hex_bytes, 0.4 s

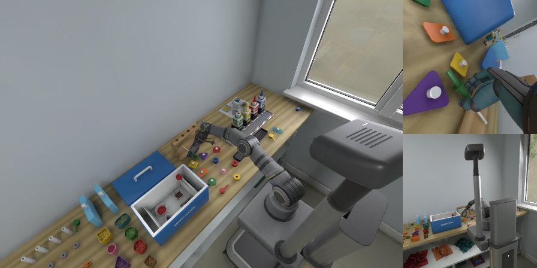R -119 1039 774, -17 97 17, -71 0 -71, 26, tips 13 20 104, 20 58 106, 5 58 105. Base. Camera 1059, -5 74 67, 100 6 0

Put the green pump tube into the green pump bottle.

800809806800800800C407FE8317F68007B98008007C5800800800800
